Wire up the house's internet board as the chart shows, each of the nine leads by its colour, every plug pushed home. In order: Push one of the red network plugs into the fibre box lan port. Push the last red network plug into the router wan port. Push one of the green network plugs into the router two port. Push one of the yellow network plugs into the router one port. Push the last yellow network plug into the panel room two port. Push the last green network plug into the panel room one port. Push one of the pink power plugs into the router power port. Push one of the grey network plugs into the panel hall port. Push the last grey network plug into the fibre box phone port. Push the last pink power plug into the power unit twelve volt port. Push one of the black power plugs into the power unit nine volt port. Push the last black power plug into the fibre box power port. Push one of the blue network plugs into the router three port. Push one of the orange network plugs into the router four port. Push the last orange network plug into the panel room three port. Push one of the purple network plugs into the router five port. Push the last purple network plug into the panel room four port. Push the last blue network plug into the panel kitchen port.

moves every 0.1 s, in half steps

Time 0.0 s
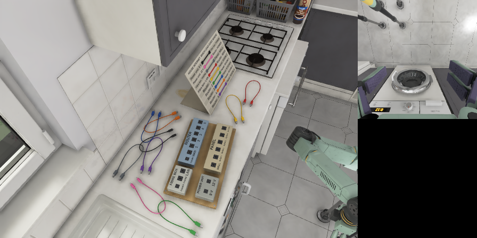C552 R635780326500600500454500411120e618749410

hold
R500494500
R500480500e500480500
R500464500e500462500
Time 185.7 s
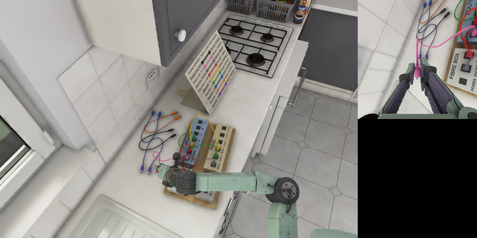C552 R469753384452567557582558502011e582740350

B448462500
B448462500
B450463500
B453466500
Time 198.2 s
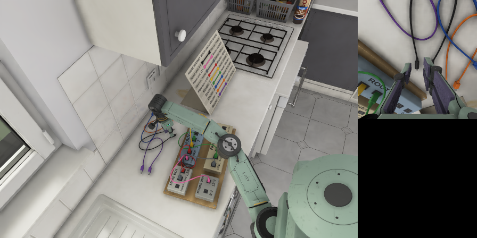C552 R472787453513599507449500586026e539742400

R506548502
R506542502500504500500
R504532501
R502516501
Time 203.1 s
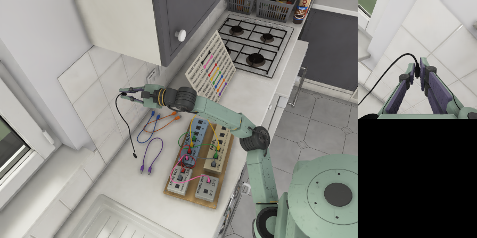C552 R440684427407517531514437576011e565733403

hold
hold
hold
hold
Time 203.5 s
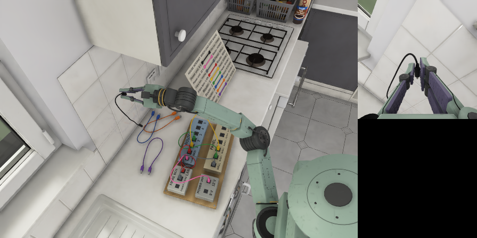C552 R440684427407517531514437576011e565733403

hold
hold
hold
hold
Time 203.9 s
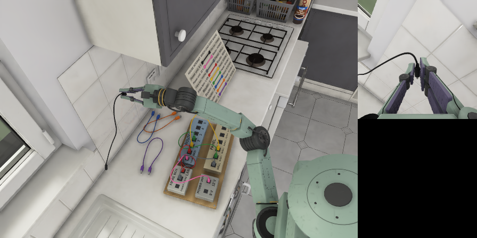C552 R440684427407517531514437576011e565733403

hold
hold
hold
hold
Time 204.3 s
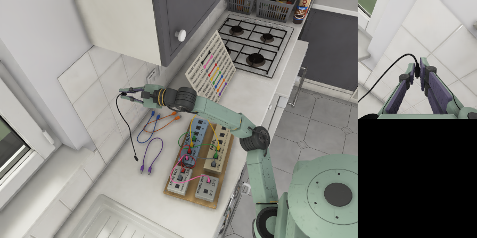C552 R440684427407517531514437576011e565733403

hold
hold
hold
B499501500
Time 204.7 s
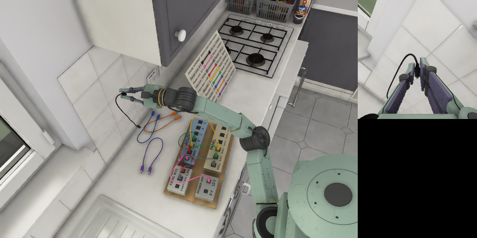C552 R440684427407517531514437576011e565733403

B495506500
B490513500
B485520500
B480526500
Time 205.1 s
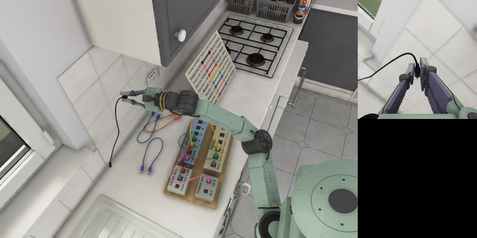C552 R442684421407517531514437576011e567733397

B476531500
B473535499
B470539499
B469540500
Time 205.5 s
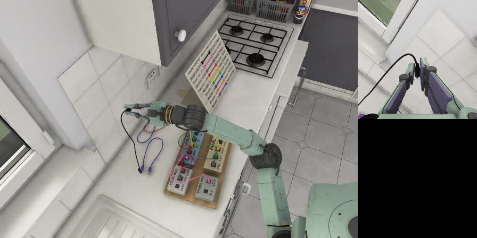C552 R448684404407517532514437576011e573733380

B468541500
B468541500
B470539500
B472536500
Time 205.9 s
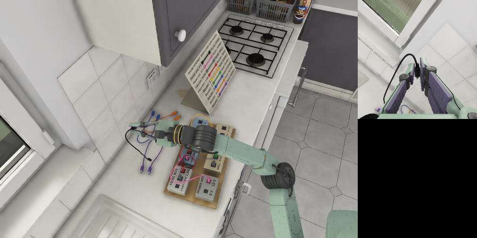C552 R455684383407517532514437576011e580733359

B476531499
R499502504 B480526499
B485520500
B489514500
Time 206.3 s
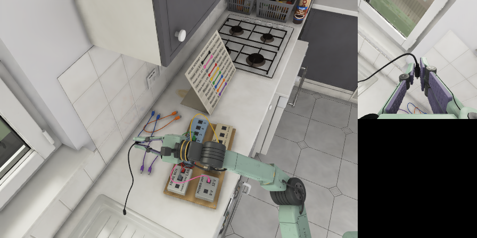C552 R460684370407517532514437576011e585733345

hold
hold
hold
hold
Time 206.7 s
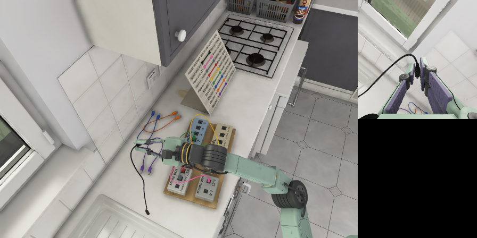C552 R460685369407517532514437576011e585733344

hold
hold
hold
hold
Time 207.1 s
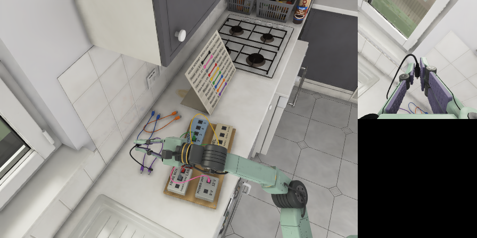C552 R460684368407517532514437576011e585733344

hold
hold
hold
hold
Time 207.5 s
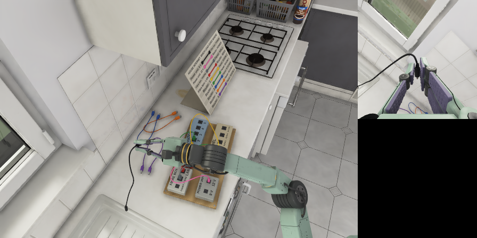C552 R460684368407517532514437576011e585733344

hold
hold
hold
hold
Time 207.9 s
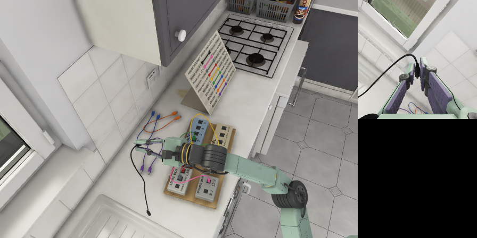C552 R460684368407517532514437576011e585733344

hold
hold
hold
hold
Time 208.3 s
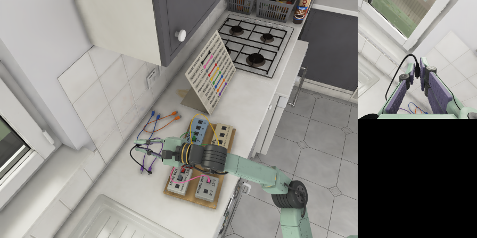C552 R460684368407517532514437576011e585733344

hold
hold
hold
hold
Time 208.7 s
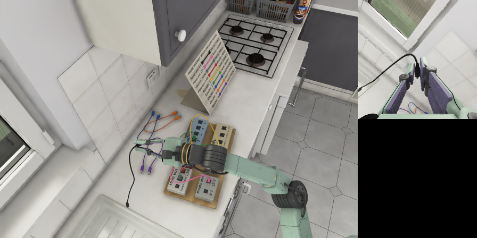C552 R460684368407517532514437576011e585733344

hold
hold
hold
hold
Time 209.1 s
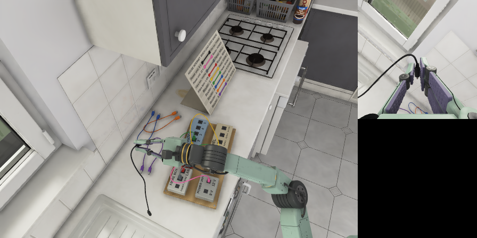C552 R460684368407517532514437576011e585733344

hold
hold
hold
hold
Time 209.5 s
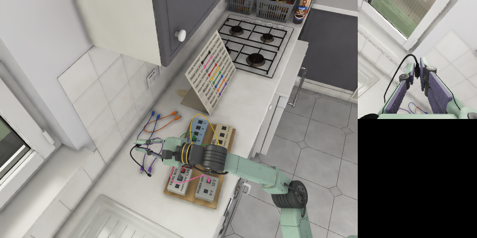C552 R460684368407517532514437576011e585733344

hold
hold
hold
hold
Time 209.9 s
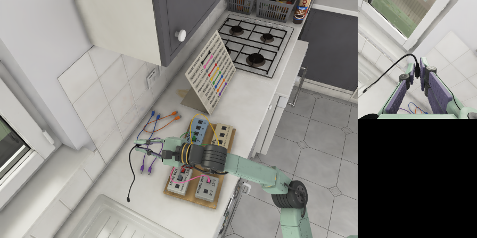C552 R460684368407517532514437576011e585733344

hold
hold
hold
hold
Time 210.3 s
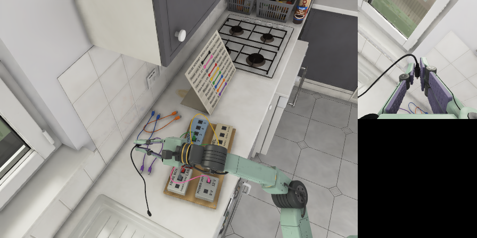C552 R460684368407517532514437576011e585733344

hold
hold
hold
hold
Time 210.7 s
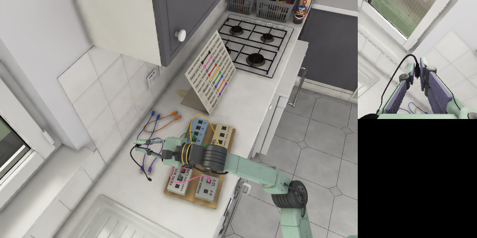C552 R460684368407517532514437576011e585733344

hold
hold
hold
hold
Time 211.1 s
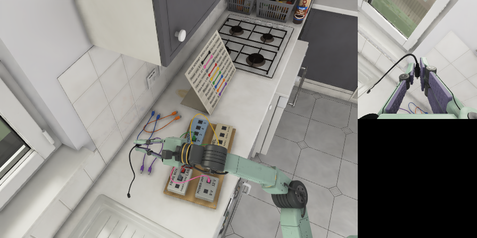C552 R460684368407517532514437576011e585733344

hold
hold
hold
hold
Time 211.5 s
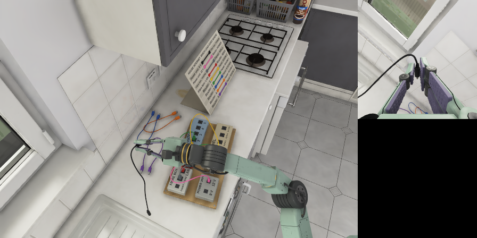C552 R460684368407517532514437576011e585733344

hold
hold
hold
hold
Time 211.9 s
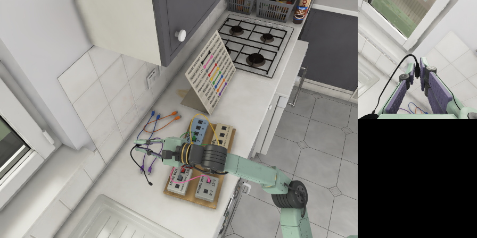C552 R460684368407517532514437576011e585733344

hold
hold
hold
hold
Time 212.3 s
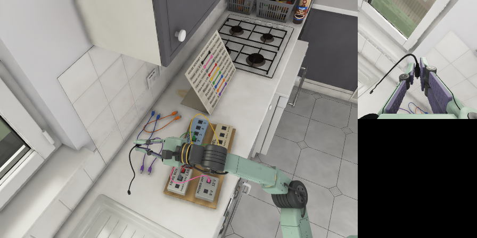C552 R460684368407517532514437576011e585733344

hold
hold
hold
hold
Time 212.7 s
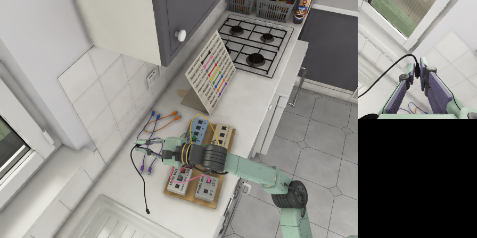C552 R460684368407517532514437576011e585733344

hold
hold
hold
hold
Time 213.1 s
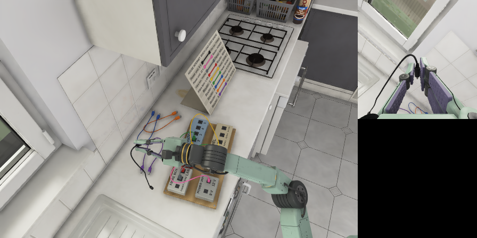C552 R460684368407517532514437576011e585733344

hold
hold
hold
hold
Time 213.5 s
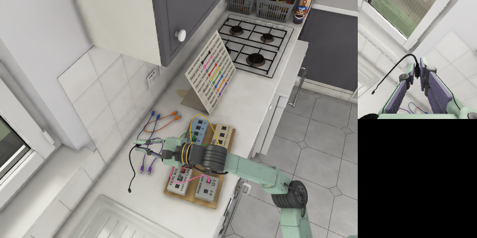C552 R460684368407517532514437576011e585733344

hold
hold
hold
hold
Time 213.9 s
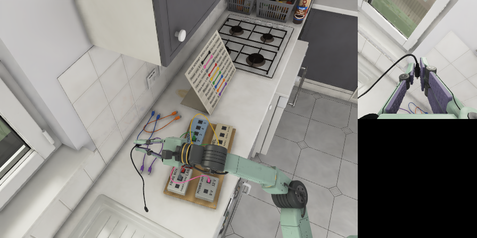C552 R460684368407517532514437576011e585733344

Re490512505
Re471530510
Re459542513
Re453544511
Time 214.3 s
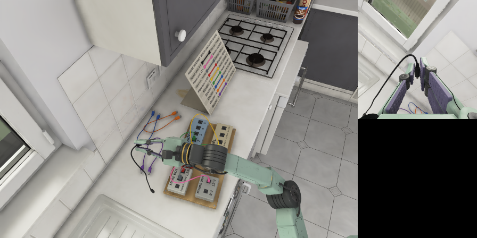C552 R460684368407517531514437576011e580738345

R501510496506500502500e472544511
R506526489516500504500e501552515
R513548483528498506500e535564521
R517570476540494508500e549584524
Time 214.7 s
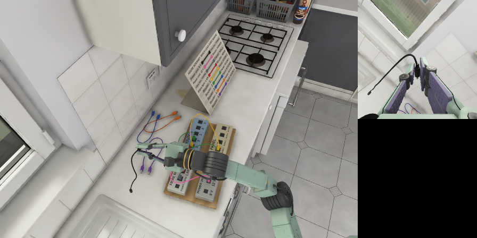C552 R462690366406512533515429569011e580749349

R525588473549488505500e566600522
R530596471555482501500
R538598471558480494500
R545602476559478485500
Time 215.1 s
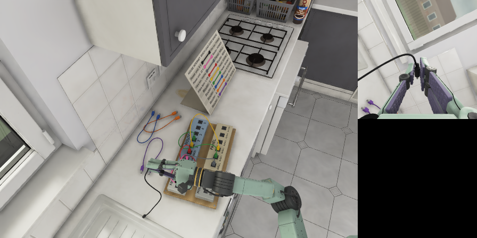C552 R468709360403499525511408537011e595770352

R550600486554480481500
R556598499546482479500
R561596508537484480500
R565594513529484485500
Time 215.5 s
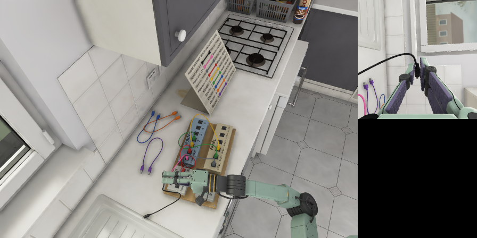C552 R480730359401505514495400504011e613780349

R567592516513482488500
R572592518493480491500
R574586519465476496500
R577580522434474501500
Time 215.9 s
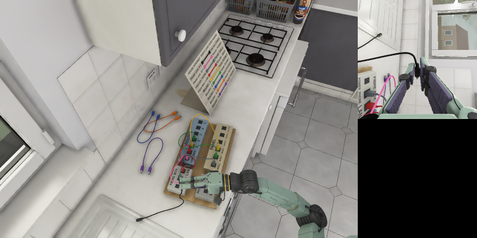C552 R495748362400510500490401507011e624797341

R574570525409478503500
R570562524395490502500
R562558523388504497500
R554558522388514491500
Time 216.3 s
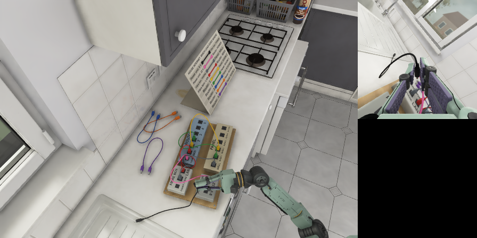C552 R510762367401502488490430570011e630813331

R547556522397522485500e573494457
R537552520413526481500
R529546515433524480500
R518536509451520482500
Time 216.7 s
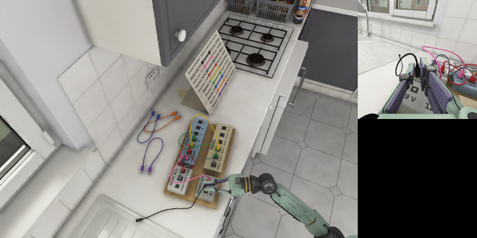C552 R518773370400509502501488599011e644809323

R509522503473512488500
R504510501
R500502500
R500500500500500500500
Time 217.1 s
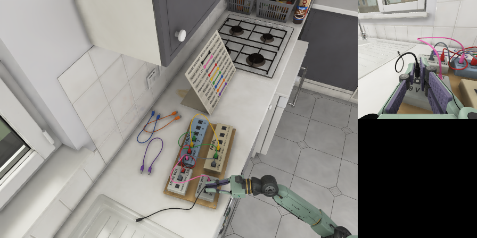C552 R519776371401515506506500600011e648805322

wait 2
R497502501
R497506501
R498510499
R500512500498500499500
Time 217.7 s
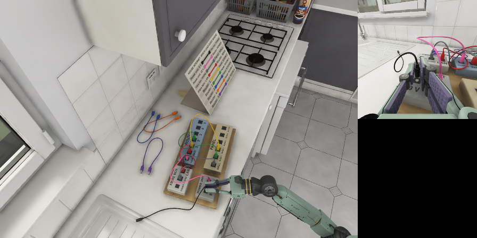C552 R519777371401515506506500600011e648806322

R500516500499500497500
R500520500500500496500
R498524499500500494500
R497528501499500491500
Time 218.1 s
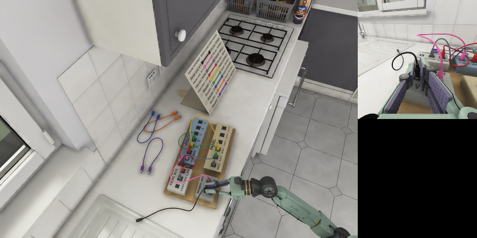C552 R519779371401515507507500600011e648806321

R497526501
hold
hold
hold
